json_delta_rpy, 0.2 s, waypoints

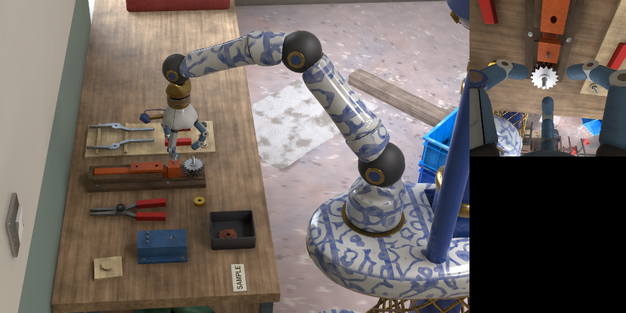R 538 -223 100, -1 1 -100, -39 -92 0, 54, tips 0 -35 137, 30 18 137, -30 17 137. Base. Camera 545 1408 1375, -7 -78 -62, -100 8 1

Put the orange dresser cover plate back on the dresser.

{"arm": {"position": {"x": 44.1, "y": -1.7, "z": -9.3}, "rotation": {"roll": 0.0, "pitch": 0.0, "yaw": 10.0}, "grip": 0.39, "thumb": {"thumb_x": 0.0, "thumb_y": -0.6, "thumb_z": 0.6}, "index": {"index_x": 1.0, "index_y": 0.6, "index_z": 0.6}, "middle": {"middle_x": -1.0, "middle_y": 0.7, "middle_z": 0.6}}, "base": {"forward": -0.2, "left": 0.1, "turn_left": 0.0}}
